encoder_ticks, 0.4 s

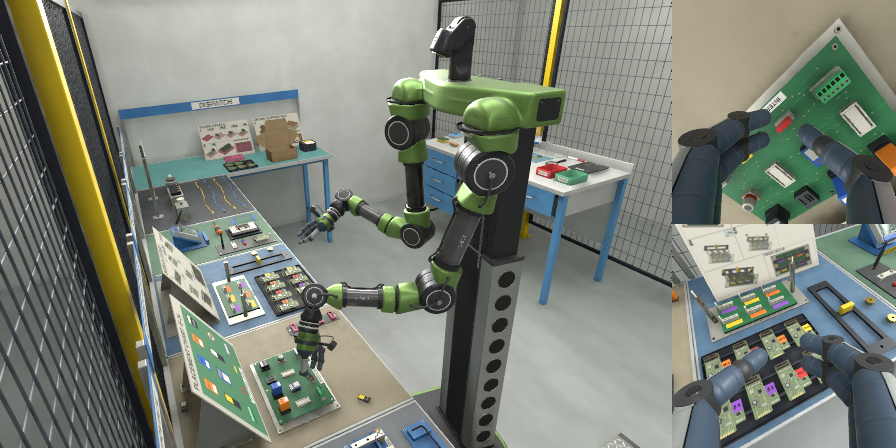R joints 55 -14 119 64 -95 39, 440 -429 1073, 80 -18 -57, -23 -97 0, 30, tips 0 -24 145, 12 23 146, -12 23 146. L joints -16 10 87 -35 -82 -114, 543 148 931, -5 -2 -100, 64 77 -5, 24, tips 0 21 145, 12 -20 147, -12 -20 146. Torso joints 780. Base. Camera 701 1094 1866, -23 -87 -43, -96 28 -5
2677,1889,3404,2780,970,2489,30,0,-24,145,12,23,146,-12,23,146,1866,2158,3032,1653,1113,755,24,0,21,145,12,-20,147,-12,-20,146,780,0,0,2048

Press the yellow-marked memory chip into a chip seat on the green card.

2676,1890,3402,2780,971,2489,30,0,-24,146,12,23,147,-12,23,147,1951,1929,3249,1676,1237,669,25,0,22,145,12,-21,147,-12,-21,146,780,0,0,2048
